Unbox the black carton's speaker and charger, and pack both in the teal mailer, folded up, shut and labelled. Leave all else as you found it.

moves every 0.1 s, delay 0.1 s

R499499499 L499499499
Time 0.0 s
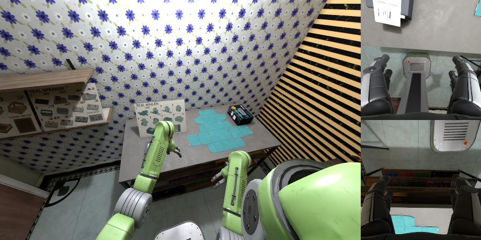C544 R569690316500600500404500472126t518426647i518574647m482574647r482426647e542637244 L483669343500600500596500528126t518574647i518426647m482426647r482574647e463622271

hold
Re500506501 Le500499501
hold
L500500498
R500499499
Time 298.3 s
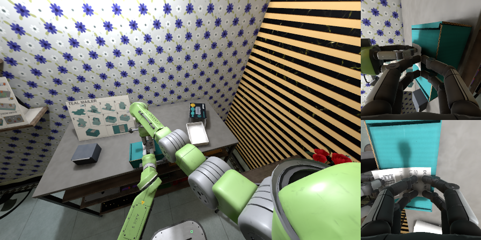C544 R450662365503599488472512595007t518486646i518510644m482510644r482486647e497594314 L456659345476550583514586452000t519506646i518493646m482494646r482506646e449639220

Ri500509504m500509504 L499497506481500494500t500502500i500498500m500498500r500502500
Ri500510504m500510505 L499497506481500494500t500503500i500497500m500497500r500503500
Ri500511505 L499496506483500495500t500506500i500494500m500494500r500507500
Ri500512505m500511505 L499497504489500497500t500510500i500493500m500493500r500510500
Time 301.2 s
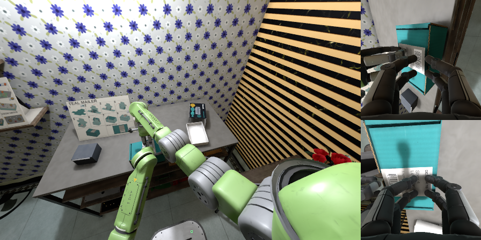C544 R449661365503599488472512595014t518486646i518517647m482516647r482486647e497594314 L457656341483578560522562425016t518516646i518484647m482484647r482516647e452633233

R506497484506500501500i500510503m500513503e514531476 L485483469506500502500
R508500478509500503500i500499500m500504501 L481486470506500502500
R508504479510500503500i500489497m500497499 L478489471506500502500
R506508485508500502500i500485496m500487497 L477491472506500502500
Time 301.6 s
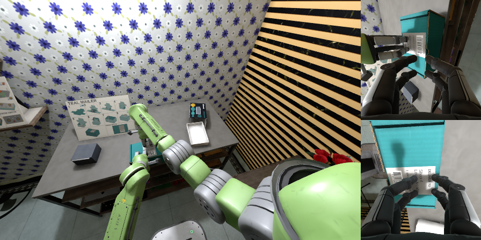C544 R452660359501600496472505596028t518486646i518530651m482532651r482486647e502604304 L452650327481573566520569430016t518516646i518484647m482484647r482516647e450632215

R503510493i500488496m500484496 L476492473505499502500
R501510498i500493498m500483496 L476493475505499502500
R501509499m500485496 L478493479505500502500
Ri500498500m500488497 L484495484
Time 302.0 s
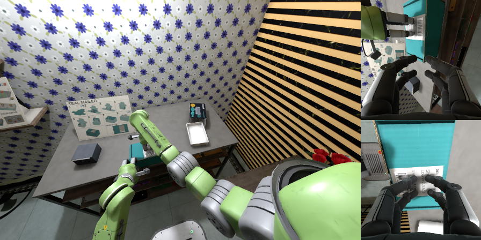C544 R452662357499600504472496596013t518486646i518516647m482521648r482486647e505611300 L441646317479567572519574436016t518516646i518484647m482484647r482516647e450629200

Rm500491498 Le504516495
Rm500499500 L499500497
Rm500504501 L501499500501499500500
Ri500498500
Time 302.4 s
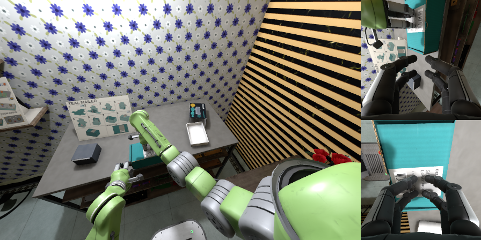C544 R452662357499600504472496596013t518486646i518515646m482509645r482487646e505611299 L437645313479565573518576438016t518516646i518484647m482484647r482516647e452629194

Rm500504501 L501500500500500500500
Rt500495501i500501501m500506501r500495501
Ri500502501r500494501
R502507498t500494501r500493501
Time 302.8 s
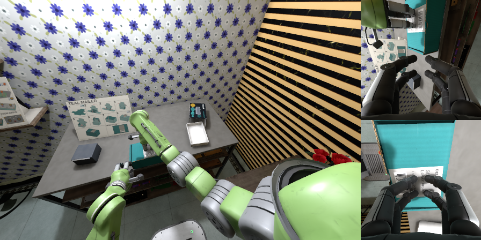C544 R452662357499600504472496596013t518486646i518515646m482514646r482487646e505611299 L437645313479564574518577438016t518516646i518484647m482484647r482516647e452629194

Ri500503501m500504501r500493501
Rt500491500i500507501m500508501r500490501
Rt500491500i500509501m500509501r500490501
R502507498t500491500i500509501m500510501r500490501
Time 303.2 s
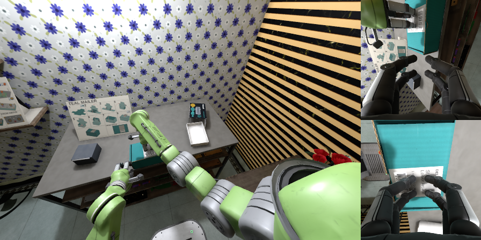C544 R452662357499600503472496596017t518482646i518516646m482516646r482482646e505611300 L437645313479564574518577438016t518516646i518484647m482484647r482516647e452629194

Ri500510502
R502507499t500492500i500513501m500512501r500488501
Rt500493501i500514502m500512502
R502508499t500491500i500518501m500516501r500486501
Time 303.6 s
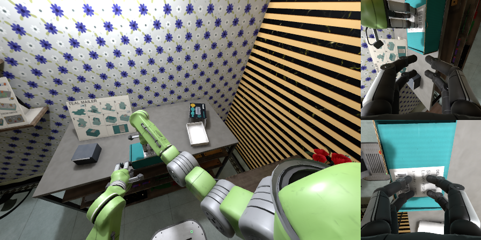C544 R452662357499600503472497596028t518475646i518519645m482521645r482477646e505611300 L437645313479564574518577438016t518516646i518484647m482484647r482516647e452629194

Rt500494500i500516501m500515501r500487501
Rt500491500i500519501m500518501r500485501
Rt500497501i500516501m500515501r500487501
Ri500518501m500517501r500485501
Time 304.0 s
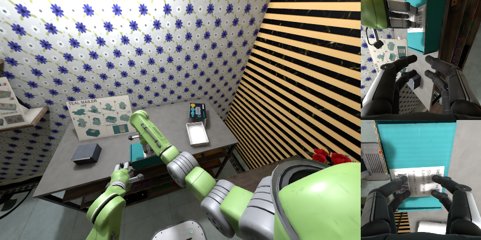C544 R452663357499600504471496596052t518465646i518533645m482533645r482467646e505611300 L437645313479564574518577438016t518516646i518484647m482484647r482516647e452629194

Rr500487501
Rt500497500i500515500m500515500r500485500
Rm500511500
Rt500492499i500511499m500511499r500487499
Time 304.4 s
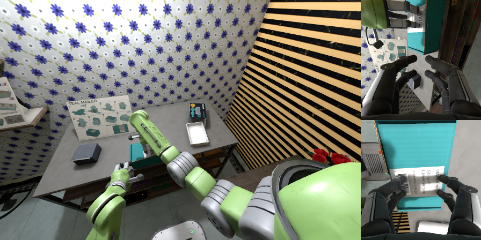C544 R452662357499600504471496596068t518463647i518546646m482545646r482456646e505611300 L437645313479564574518577438016t518516646i518484647m482484647r482516647e452629194

Rt500492500i500499500r500491500
Rt500488500i500495501m500512500r500491500
R502508499t500490500i500493501m500509500r500495500
Rt500491500i500493501m500498501r500497500
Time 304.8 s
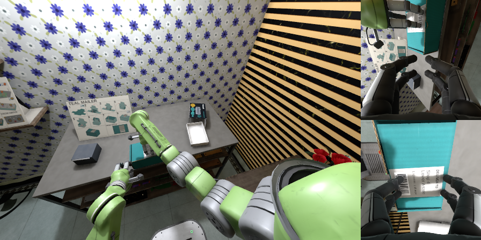C544 R452663357499600504472496596080t518457646i518554646m482552645r482447646e505611300 L437645313479564574518577438016t518516646i518484647m482484647r482516647e452629194

Rt500505500i500492501m500491501r500506501
Rt500514500i500484501m500481501r500517501
Rt500520499i500476500m500476500r500525500
Ri500477500m500478500r500523500
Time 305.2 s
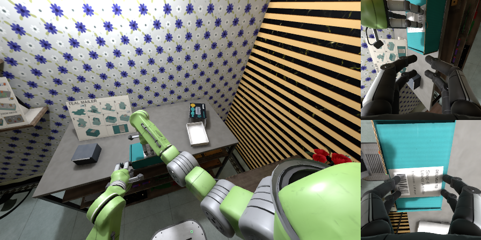C544 R452663357499600503472496596084t518453646i518553646m482553646r482447646e505611300 L437645313479564574518577438016t518516646i518484647m482484647r482516647e452629194

Rt500507499i500484499m500482500r500515500
Rt500491501i500501500m500499500r500496501
Rt500485501i500507500m500506500r500487501
Ri500508500m500507500r500485501
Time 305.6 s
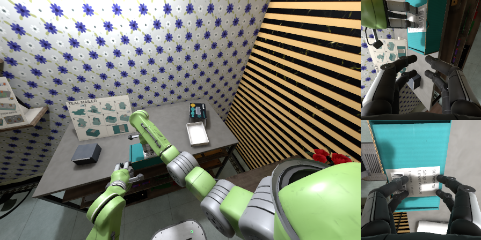C544 R452662358499600504472496596059t518466646i518541646m482542647r482464646e505611299 L437645313479564574518577438016t518516646i518484647m482484647r482516647e452629194

Rt500491500i500509500m500507500r500483501
Rt500497500m500506500r500483500
R502509499t500501500m500504500
R502509499t500499500i500509500m500508500r500484500 L500500501
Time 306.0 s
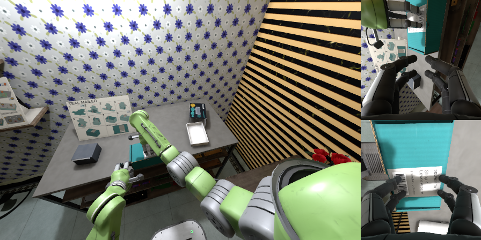C544 R452662357499600504471496596077t518452646i518545646m482546646r482456646e505611300 L437645313479564574518577438016t518516646i518484647m482484647r482516647e452629195

R502509498t500501500i500507500m500506500r500490500
R503508497t500496500i500512500m500511500r500489500
R503508496t500499500i500508500m500507500r500494500
R503508496t500495500i500512500m500511500r500492500
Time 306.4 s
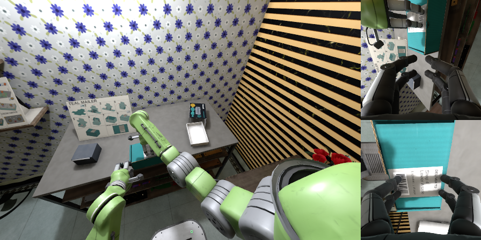C544 R452663357499600504471496596081t518452646i518549646m482549646r482444646e505611299 L437645313479564574518577438016t518516646i518484647m482484647r482516647e452629194

R503508497t500499500i500509500m500508500r500498500
R503508497t500493500i500512500m500512500r500495500
Rt500493500i500508500r500501500
R502507497t500492500i500498500r500502500
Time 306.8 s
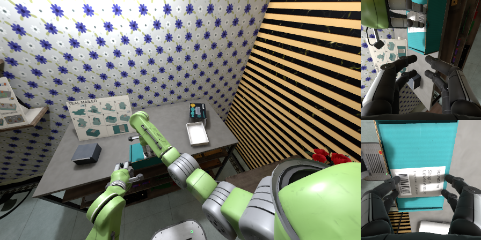C544 R453663356499600504472496596093t518450646i518559646m482555646r482440646e506612298 L437644313479564574518577438016t518516646i518484647m482484647r482516647e452629194

Rt500495500i500493500r500503500
R502507499r500503500
R502507500t500507500i500494501m500493501r500508501
Rt500514500i500486502m500479501r500517501
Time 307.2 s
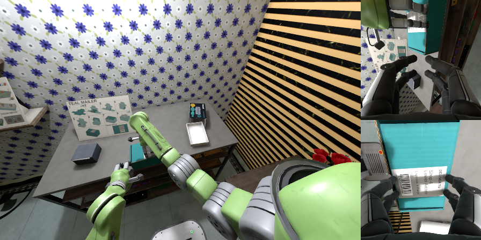C544 R453663355499600504472496596100t518442647i518558646m482561646r482442646e506612298 L437644313479564574518577438016t518516646i518484647m482484647r482516647e452629194

Rt500519500i500479502m500471500r500525501
Rr500525501
R502503499i500478502
R502497499
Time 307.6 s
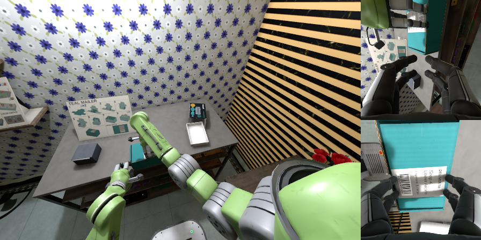C544 R453663355499600504472496596099t518443646i518558646m482559647r482442646e506613298 L437644313479564574518577438016t518516646i518484647m482484647r482516647e452629194

R502492500
R502486500t500514500i500484501m500479500r500519501
R509475496501500501500t500513500i500485501m500480500
R520466489502500503500t500489500i500511499m500514500r500488500
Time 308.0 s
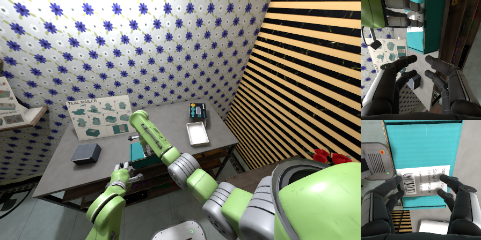C544 R453660354499600503472497596069t518458647i518543648m482540647r482459647e506611297 L437645313479564573518576438016t518516646i518484647m482484647r482516647e453629193

R533465483502500504500t500485500i500515499m500518500r500483499
R532477483502500503500
R519491491i500506499
hold
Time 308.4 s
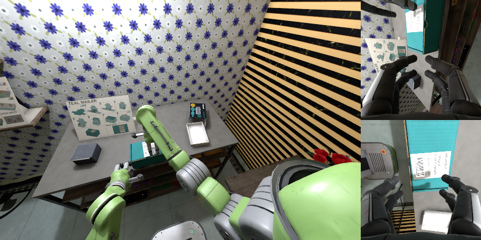C544 R463648349494600507472492596091t518446647i518553647m482552647r482448647e515611291 L437644313479564574518577438016t518516646i518484647m482484647r482516647e452629194

hold
R499501499m500501500
hold
hold
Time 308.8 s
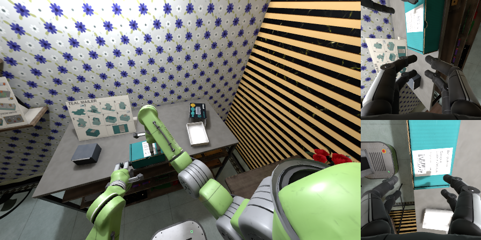C544 R465647349495600506472493596094t518445647i518555647m482554647r482446647e516611290 L437645313479564573518576438016t518516646i518484647m482484647r482516647e453629194

R512494494501500501500
R523490489501500502500
R536488482501500503500e528499476
R545486478502500503500e535502470 Le500501501
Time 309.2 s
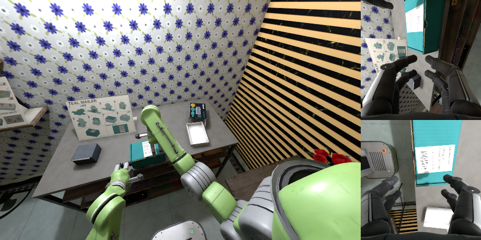C544 R469645346493600507472491596094t518445647i518555647m482555647r482446646e519611287 L437645313479564574518577438016t518516646i518484647m482484647r482516647e453629194

R550484475503500503500e535504467 Le500506502
R548486476502500503500e531507470
R530489485e519501481
L500500500
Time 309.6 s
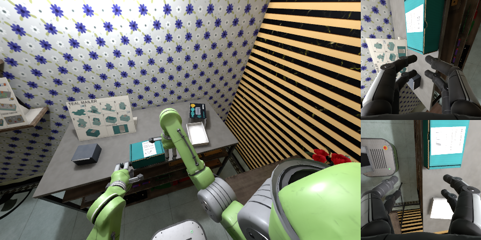C544 R487640337488599511472486595094t518445647i518555647m482555647r482446646e533614274 L437645313479564574518577438016t518516646i518484647m482484647r482516647e452630194

R501500500
hold
R501500499500500500500
hold
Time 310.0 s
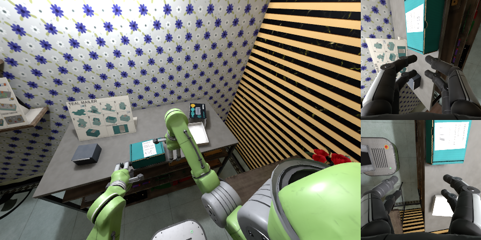C544 R490639336488599511472486595094t518445647i518555647m482555647r482446646e535613272 L437645313479564574518577438016t518516646i518484647m482484647r482516647e452630194

hold
hold
hold
hold
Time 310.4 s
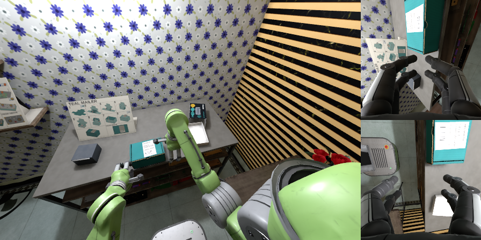C544 R490639336488599511472486595094t518445647i518555647m482555647r482446646e535614272 L437645313479564574518577438016t518516646i518484647m482484647r482516647e452630194

hold
hold
hold
hold
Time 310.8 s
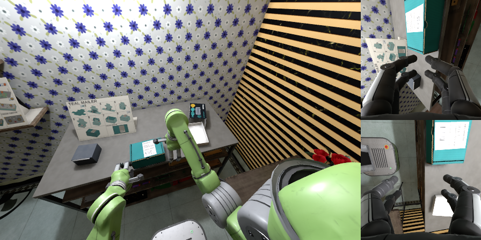C544 R490639336488599511472486595094t518445647i518555647m482555647r482446646e535614272 L437645313479564574518577438016t518516646i518484647m482484647r482516647e452630194

hold
hold
hold
hold
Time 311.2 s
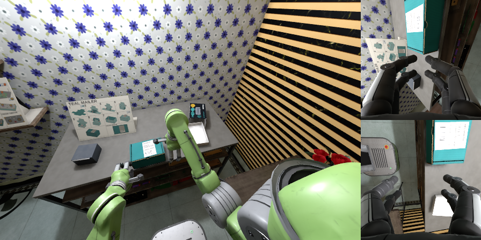C544 R490639336488599511472486595094t518445647i518555647m482555647r482446646e535614272 L437645313479564574518577438016t518516646i518484647m482484647r482516647e452630194

hold
hold
hold
R500499500
done
